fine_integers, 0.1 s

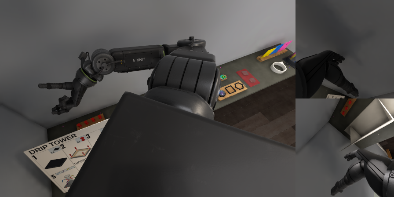R 439 -163 434, 65 73 19, -7 31 -95, 81, tips 13 -11 103, 20 89 104, 5 90 105, -8 33 56, -18 33 50. L 469 53 661, 71 -27 -64, -20 -96 19, 81, tips 13 10 103, 18 -89 104, 3 -90 105, -11 -90 102, -24 -88 86. Base. Head -69 59. Camera 77 -65 813, 19 -48 -86, -93 -36 0
43899,-16349,43355,-12210,6581,-3946,8060,1264,-1061,10321,1970,8896,10429,526,8961,10529,-793,3348,5598,-1762,3263,5043,46940,5253,66146,26336,-1569,11685,8060,1265,1031,10331,1773,-8901,10426,335,-8951,10525,-1054,-9013,10209,-2362,-8791,8572,0,0,0,-11983,10314

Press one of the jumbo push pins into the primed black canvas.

44848,-18484,43284,-6173,13173,-562,8060,1252,-1034,10329,1925,8899,10427,480,8962,10528,-850,3373,5606,-1741,3263,5043,46956,5254,66153,26339,-1567,11690,8060,1265,1031,10331,1773,-8901,10427,335,-8950,10526,-1055,-9013,10209,-2362,-8791,8572,6,2,3,-11963,10313
